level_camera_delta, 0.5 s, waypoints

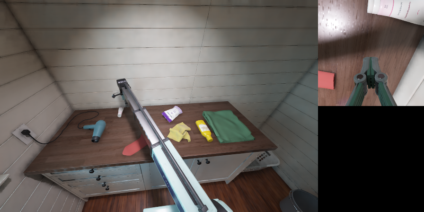R -306 609 816, 1 100 0, -34 0 94, 0. Base. Head -6 37. Camera 734, 0 60 80, 100 0 0

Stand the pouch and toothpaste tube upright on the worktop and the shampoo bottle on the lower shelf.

R414548517500520500501 B500500500 E499500
